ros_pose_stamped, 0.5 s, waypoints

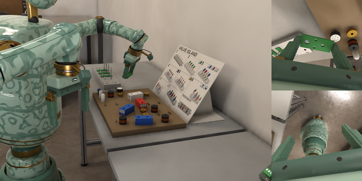R 311 -340 182, 0 0 -100, -50 -86 0, 110. L 417 371 97, -26 20 -94, -34 -93 -10, 72. Base. Camera 531 -1057 520, -5 94 -34, 100 6 3
right_pose: {position: {x: 0.3109, y: -0.3405, z: 0.1818}, orientation: {x: -0.965, y: 0.261, z: 0.000, w: 0.001}}
right_gripper: {position: 0.1100}
left_pose: {position: {x: 0.4166, y: 0.3713, z: 0.0971}, orientation: {x: -0.972, y: 0.166, z: 0.148, w: 0.076}}
left_gripper: {position: 0.0716}
base: {forward: 0.0000, left: 0.0000, turn_left: 0.000}

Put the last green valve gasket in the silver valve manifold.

right_pose: {position: {x: 0.3106, y: -0.3403, z: 0.1820}, orientation: {x: -0.965, y: 0.261, z: -0.001, w: 0.001}}
left_pose: {position: {x: 0.3544, y: 0.4440, z: 0.1096}, orientation: {x: -0.935, y: -0.332, z: 0.117, w: 0.049}}
left_gripper: {position: 0.0614}
base: {forward: 0.0000, left: 0.0001, turn_left: 0.000}
